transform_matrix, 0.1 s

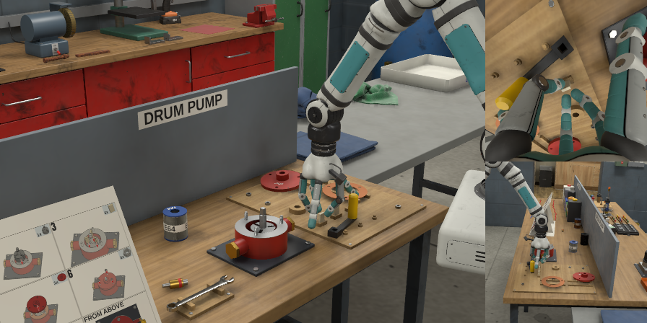R 499 -139 889, 0 0 -100, 98 -18 0, 18, tips 0 -17 147, 109 -35 133, 10 14 147, -10 14 147, -110 -35 132. Base. Camera -1 1384 1613, 40 -85 -35, -91 -42 -1
matrix: 0.184 0.983 -0.004 0.499 0.983 -0.184 0.005 -0.139 0.004 -0.005 -1.000 0.889; gripper: 0.018; thumb: 0.000 -0.017 0.147; index: 0.109 -0.035 0.133; middle: 0.010 0.014 0.147; ring: -0.010 0.014 0.147; little: -0.110 -0.035 0.132
base: 0.000 0.000 0.000

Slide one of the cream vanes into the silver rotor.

matrix: 0.184 0.983 -0.003 0.499 0.983 -0.184 0.004 -0.139 0.004 -0.004 -1.000 0.883; index: 0.111 -0.036 0.130; little: -0.113 -0.036 0.129
